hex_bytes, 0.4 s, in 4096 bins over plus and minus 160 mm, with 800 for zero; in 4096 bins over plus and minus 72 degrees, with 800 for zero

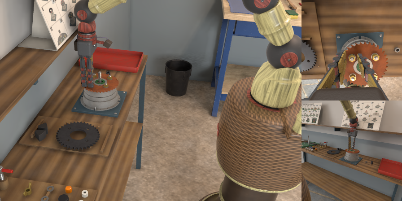R -207 677 1182, 0 100 0, 13 0 99, 30. Base. Camera 800, 3 54 84, 100 -6 0

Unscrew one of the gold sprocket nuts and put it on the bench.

7FB80A800800800800EFB800800800
